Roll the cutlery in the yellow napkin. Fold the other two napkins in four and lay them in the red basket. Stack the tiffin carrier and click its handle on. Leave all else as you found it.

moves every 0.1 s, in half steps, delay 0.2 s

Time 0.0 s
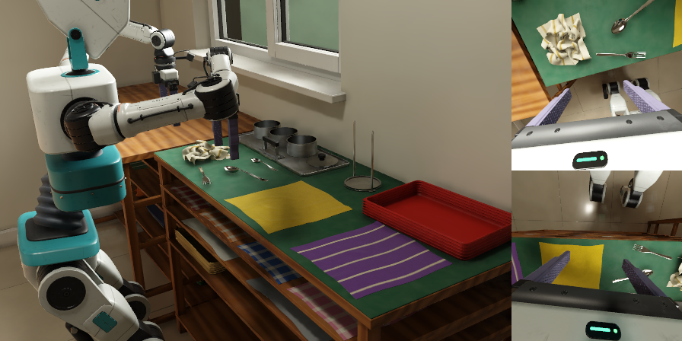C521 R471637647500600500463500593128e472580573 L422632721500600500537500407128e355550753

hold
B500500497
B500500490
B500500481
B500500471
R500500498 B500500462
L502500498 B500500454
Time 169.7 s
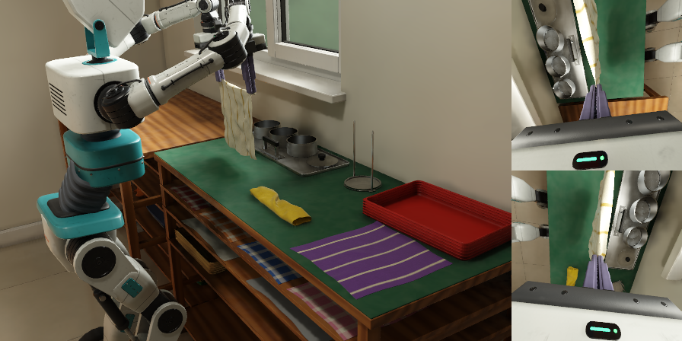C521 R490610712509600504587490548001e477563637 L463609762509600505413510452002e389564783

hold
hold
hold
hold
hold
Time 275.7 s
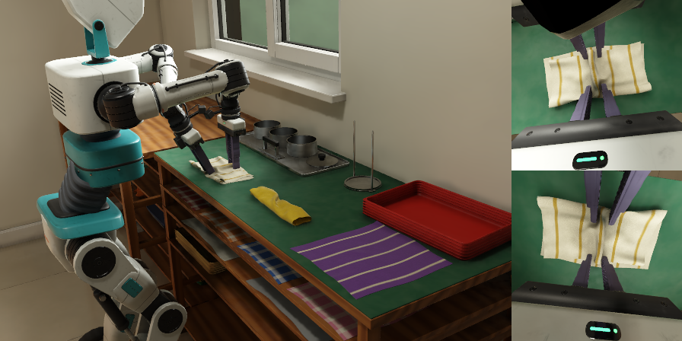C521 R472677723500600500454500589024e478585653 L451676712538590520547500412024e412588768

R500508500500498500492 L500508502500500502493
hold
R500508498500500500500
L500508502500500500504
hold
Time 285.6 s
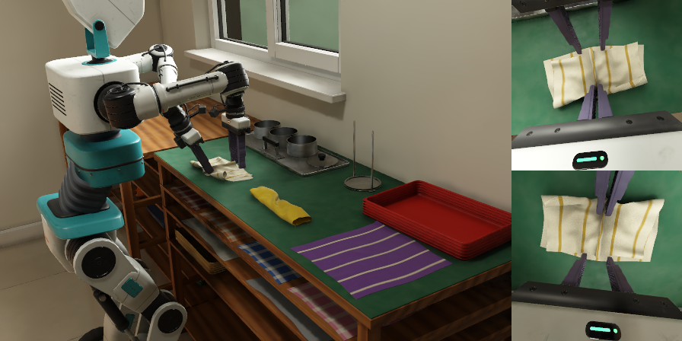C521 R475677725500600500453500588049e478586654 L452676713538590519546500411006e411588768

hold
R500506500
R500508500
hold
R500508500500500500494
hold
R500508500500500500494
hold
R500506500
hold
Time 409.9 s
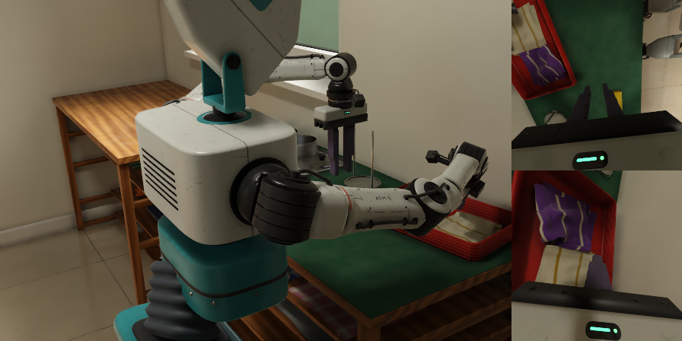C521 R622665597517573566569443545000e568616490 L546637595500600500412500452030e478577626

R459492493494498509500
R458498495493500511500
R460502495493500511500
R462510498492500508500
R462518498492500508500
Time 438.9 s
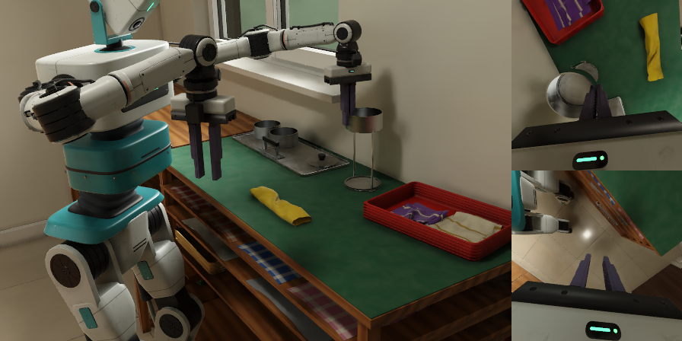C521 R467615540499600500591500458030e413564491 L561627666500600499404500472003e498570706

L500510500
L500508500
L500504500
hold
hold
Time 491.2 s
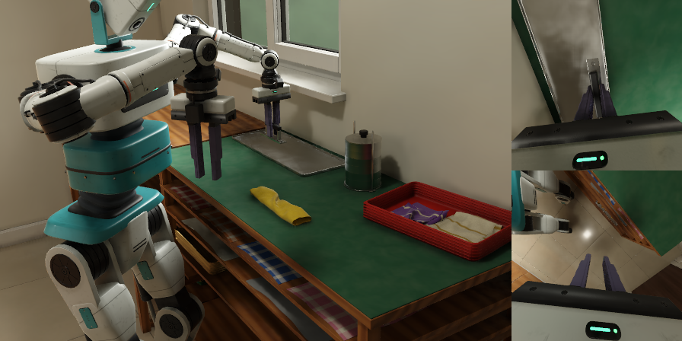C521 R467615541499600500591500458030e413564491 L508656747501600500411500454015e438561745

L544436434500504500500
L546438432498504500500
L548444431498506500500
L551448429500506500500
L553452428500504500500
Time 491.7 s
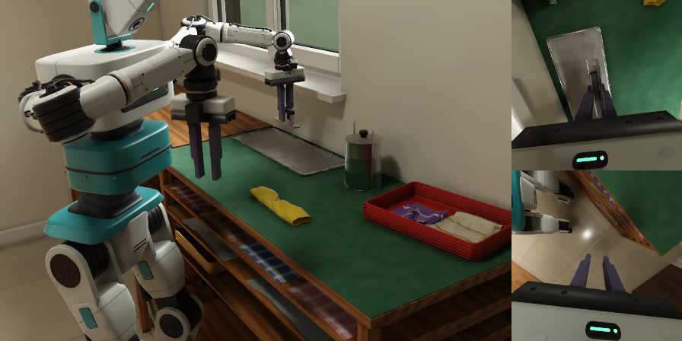C521 R467615540499600500591500458030e413564491 L520638729500600500409500458015e445563744

L556456426500504500500
L559462427500506500500
L563466430500506500500
L566470433500506500500
L570472434500506498500e589536434
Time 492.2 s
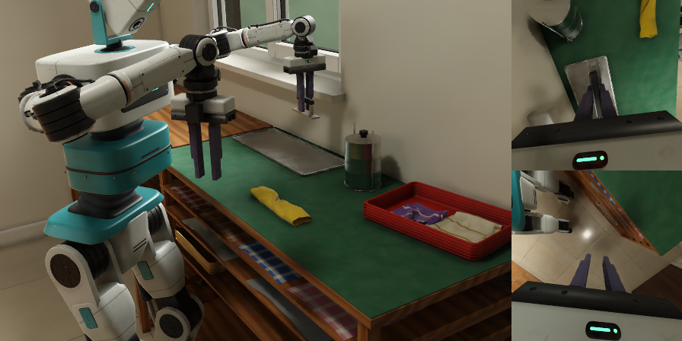C521 R467615541499600500591500458030e413564491 L535626709500600500407499462015e465574739

L573478432500508498500e582518428
L573486430500508498500e574504424
L572494428500506498500e564494424
L565500429500504498500e556490424
L557500437500504498500e542490432
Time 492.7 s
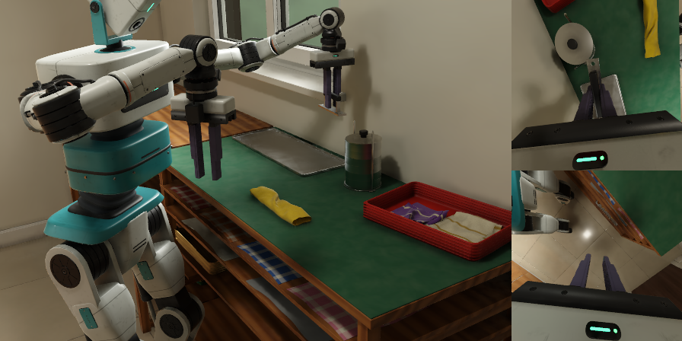C521 R467615540499600500591500458030e413564491 L555620690499600499405499468015e489582719

L549502445
L538502457500502498500
L530502466
L524502475500502498500
L519504480
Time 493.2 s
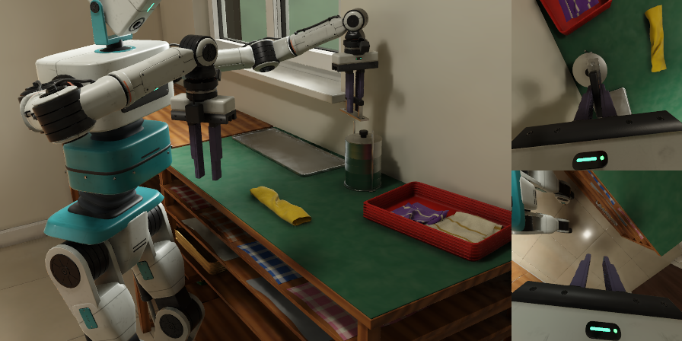C521 R467615540499600500591500458030e413564491 L568620675499600499404499471015e502579700

L514510483
L511516488
L508516490
L508514492
hold
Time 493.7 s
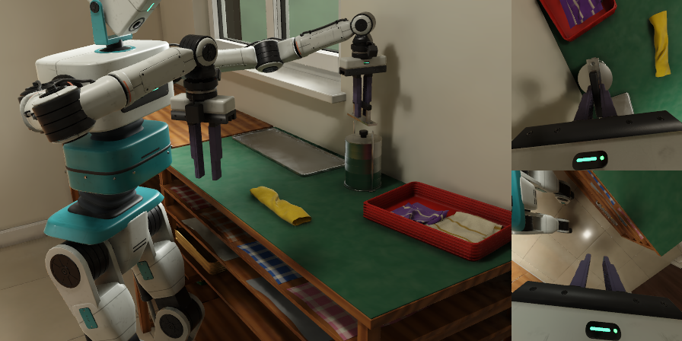C521 R467615541499600500591500458030e413564491 L573623670500600500404499472015e504578693

hold
hold
L500500500
L500504498
L500506498500500498500
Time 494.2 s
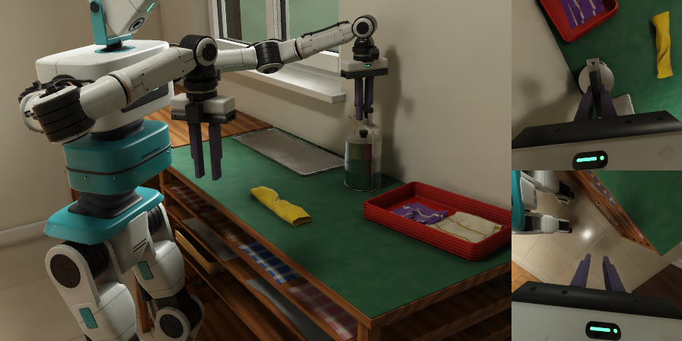C521 R467615541499600500591500458030e413564491 L573624669500600500404500472015e505578691

L500508500
L500508500
L500508500
L500506500
L500506500
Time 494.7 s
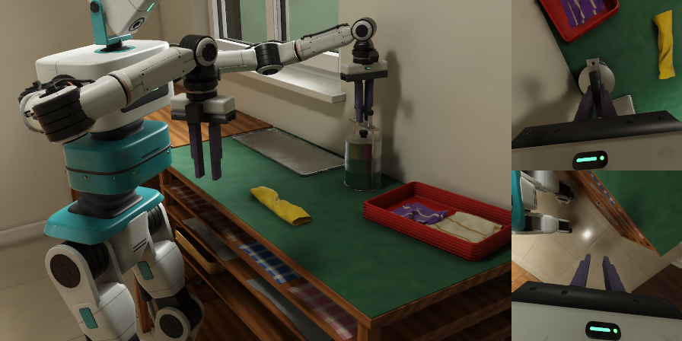C521 R467615541499600500591500458030e413564491 L573626669501600500404500472015e505580692

L498508500
L498508500
L500508500
L500508500
L500508500
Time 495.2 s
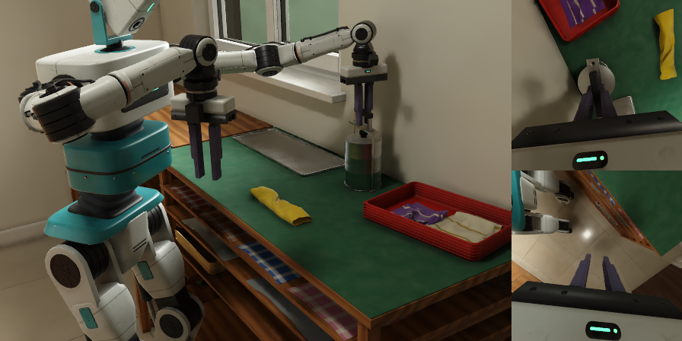C521 R467615541499600500591500458030e413564491 L573629669501600500404501472015e504581693

L500506500
L500506498
L500510498
L500500500500500500500
hold
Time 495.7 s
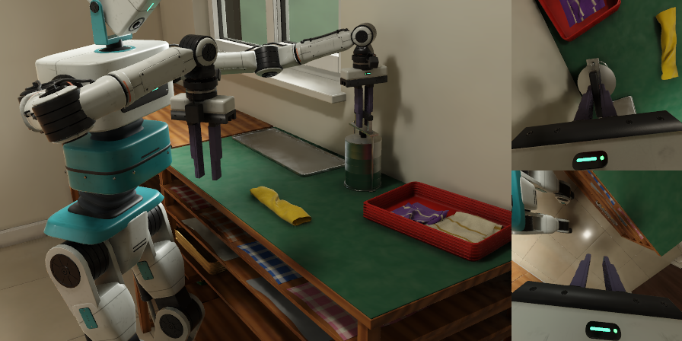C521 R467615540500600500591500458030e413564491 L573630669501600500404501472015e504582693

hold
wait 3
L500500498
L500504498
L500510498498500500500
L500516498
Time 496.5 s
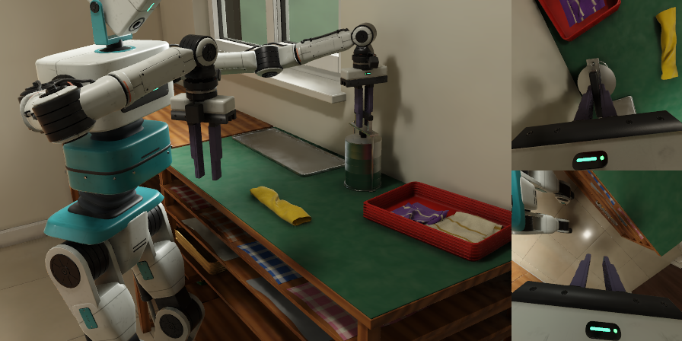C521 R467615541499600500591500458030e413564491 L573630669500600500404501472015e504582693

L500520498
L500522498
L500524498
L500526498
hold
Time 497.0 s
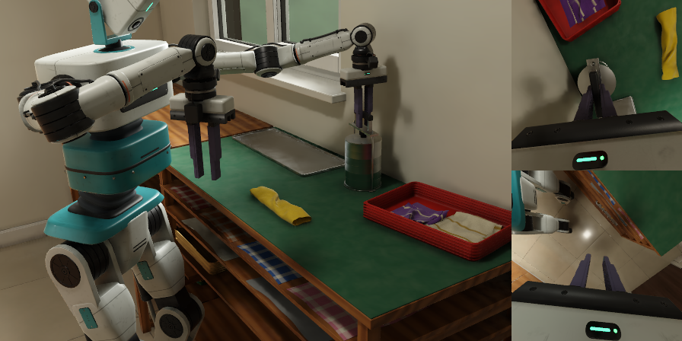C521 R467615541500600500591500458030e413564491 L573630669501600500404501472015e504582693

L500526498
hold
hold
L502510498
L500516498
L498514498
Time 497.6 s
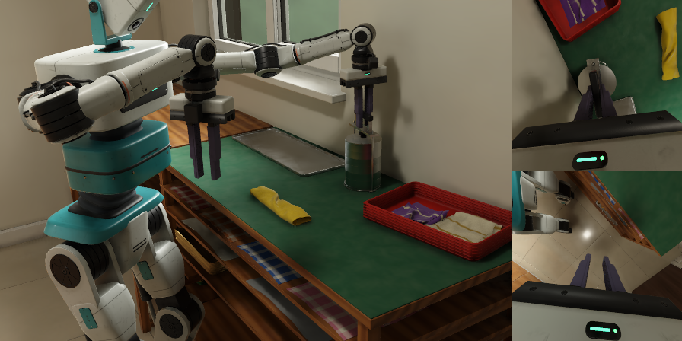C521 R466615540500600500591500458030e413564491 L573630669501600500404501472015e504582693

L498510498
L500506498
L500502498
hold
hold
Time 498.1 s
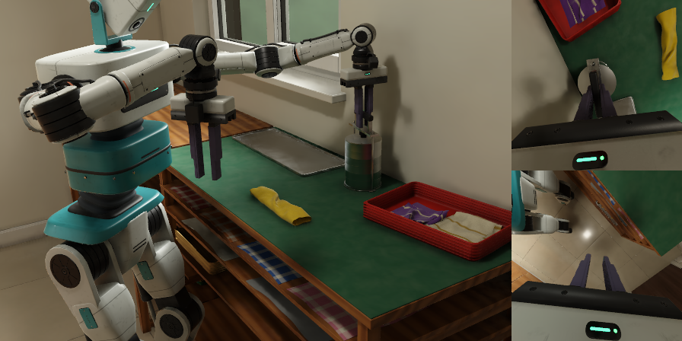C521 R467615541499600500591500458030e413564491 L573630669501600500404501472015e504582693

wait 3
L498498498
L498494498
L500490500
L500484500
L500482500
L500484500
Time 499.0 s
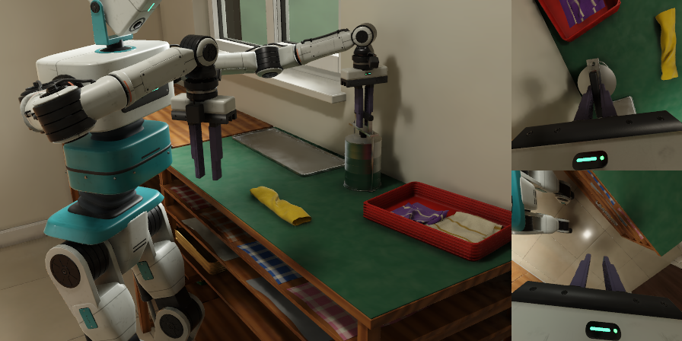C521 R467615541499600500591501458030e413564491 L573630669500600500404500472015e504582693

hold
L498494500
hold
hold
hold
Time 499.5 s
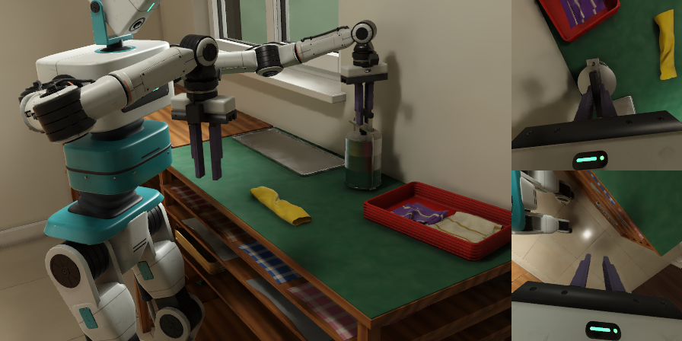C521 R467615541499600500591501458030e413564491 L573628669501600500404500472015e504581693

L500498500
L500502500
L498506500
L498504500
L500502500
L500502500
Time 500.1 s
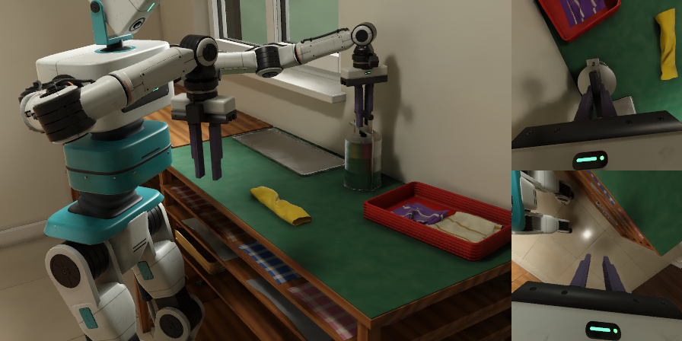C521 R467615541499600500591501458030e413564491 L573630669501600500404500472015e504582693

L498496500
hold
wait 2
L500500500500500500530
hold
hold
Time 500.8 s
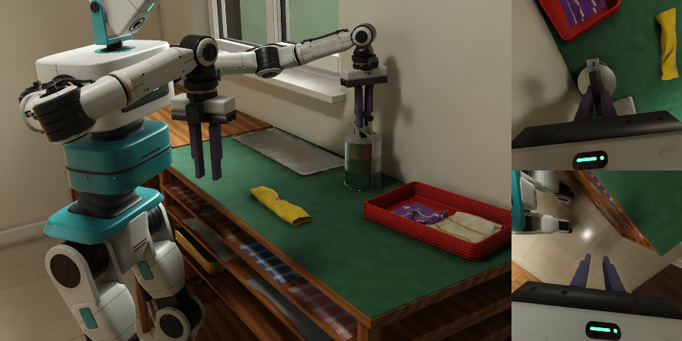C521 R467615541499600500591501458030e413564491 L573630669501600500404501472015e504582693

hold
hold
hold
hold
hold
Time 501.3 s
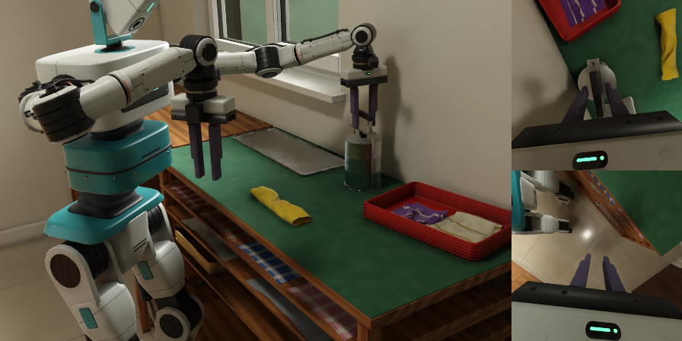C521 R467615540499600500591500458030e413564491 L573630669501600500404501472045e504582693

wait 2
L498490500
L498476500
L500466500
L500462500
L496454499
L489448495500500500503
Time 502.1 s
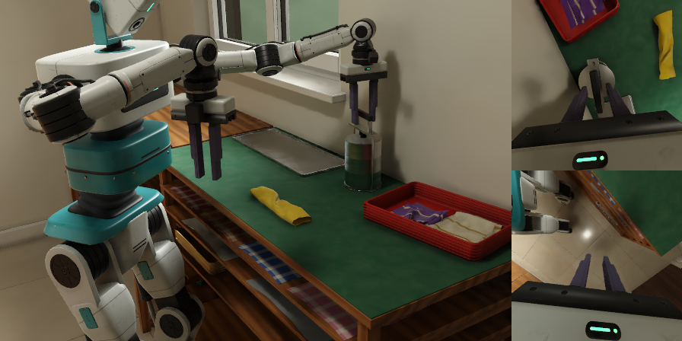C521 R467615540499600500591500458030e413564491 L573626669501600499404501472045e504580692

L470454487e492484517
L447466482500500500506e484492542
Re500502500 L423480479e476496562
L407492475500500502509e468494569
L401498474e467486564
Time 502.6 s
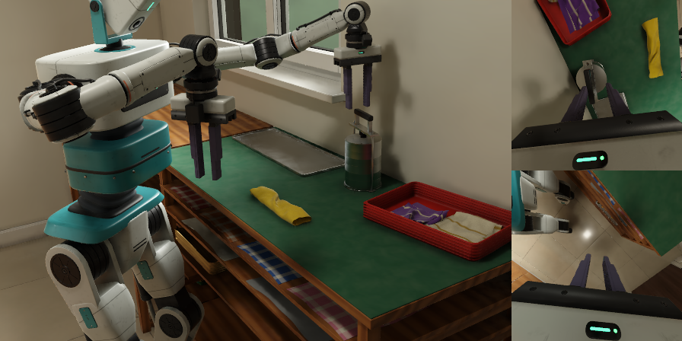C521 R467615540499600500591501458030e413563491 L567614667501600500404501472045e503576696

L401502474499500504500e470482553
L405504477e471490545
L409504477499498504504e478500532
L420502480e482502525
L432504483499500504500
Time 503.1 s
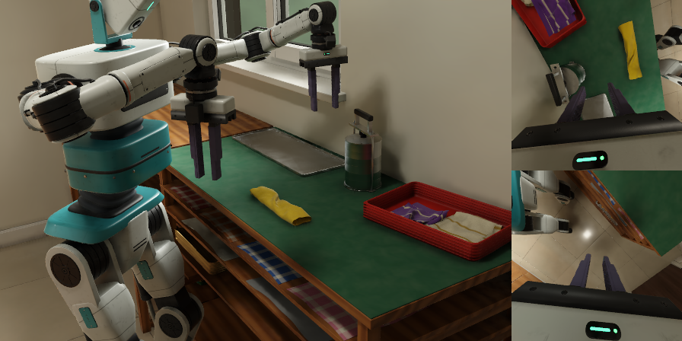C521 R467615541499600500591501458030e413563491 L541613660502600500404502472054e495573713

L442504485
L451502489499500504500
L459502491
L467504493
L482502496
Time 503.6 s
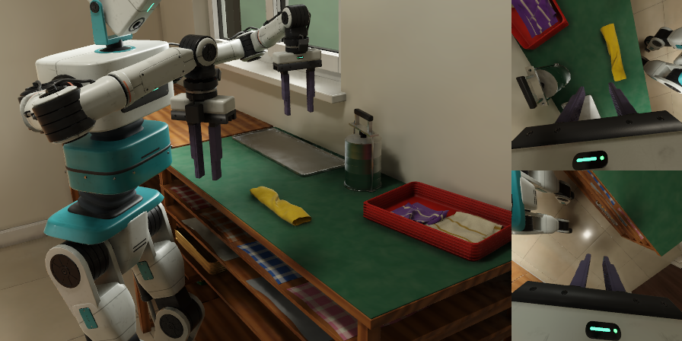C521 R467615540499600500591500458030e413564491 L523613656501600500404501471058e491574718

hold
hold
hold
hold
hold
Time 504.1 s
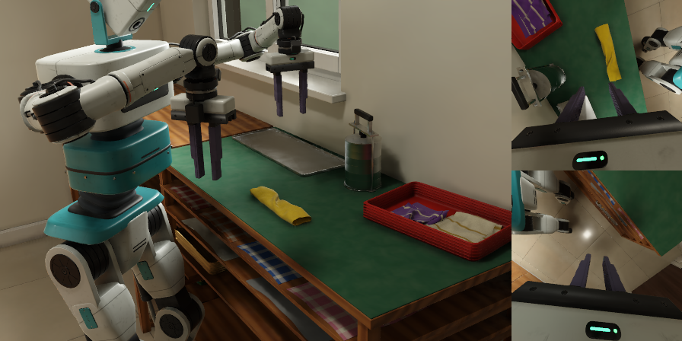C521 R467615541499600500591500458030e413564491 L519614655500600500404500471058e490574718

hold
hold
hold
hold
hold
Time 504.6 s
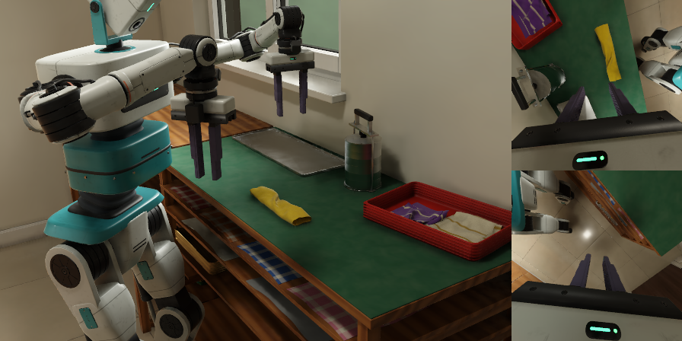C521 R467615541499600500591500458030e413564491 L519614655500600500404500471058e490574718

hold
hold
hold
hold
hold
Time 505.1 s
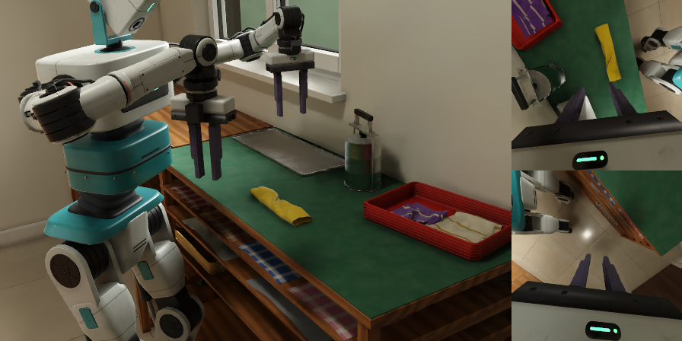C521 R467615540499600500591500458030e413564491 L519614655500600500404500471058e490574718

done
